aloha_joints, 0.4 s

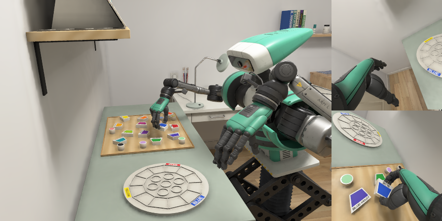R joints 12 72 12 122 89 -74 -14, 448 -294 82, 0 0 -100, 73 68 0, 40, tips 15 19 124, 24 74 125, 7 75 125, -10 41 57, -21 40 52. L joints 123 106 -65 135 92 -100 43, 336 386 256, 0 0 -100, -96 -29 0, 96, tips 15 12 123, 21 -106 124, 4 -106 125, -13 -107 122, -28 -104 102. Torso joints 185. Base. Camera 585 939 570, -12 -94 -32, -99 14 -2
[2.150, 1.851, -1.138, 2.355, 1.603, -1.747, 0.744, 1.00, 0.015, 0.012, 0.123, 0.021, -0.106, 0.124, 0.004, -0.106, 0.125, -0.013, -0.107, 0.122, -0.028, -0.104, 0.102, 0.211, 1.251, 0.202, 2.135, 1.555, -1.292, -0.244, 0.42, 0.015, 0.019, 0.124, 0.024, 0.074, 0.125, 0.007, 0.075, 0.125, -0.010, 0.041, 0.057, -0.021, 0.040, 0.052, 0.185, 0.000, 0.000, 0.000]

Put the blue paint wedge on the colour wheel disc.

[2.150, 1.854, -1.139, 2.354, 1.604, -1.745, 0.742, 1.00, 0.015, 0.012, 0.123, 0.021, -0.106, 0.124, 0.004, -0.106, 0.125, -0.013, -0.107, 0.122, -0.028, -0.104, 0.102, 0.742, 1.042, -0.339, 2.161, 1.518, -1.407, -0.291, 0.27, 0.017, 0.048, 0.116, 0.023, 0.059, 0.122, 0.006, 0.060, 0.121, -0.010, 0.043, 0.056, -0.021, 0.041, 0.051, 0.185, 0.000, 0.000, 0.000]
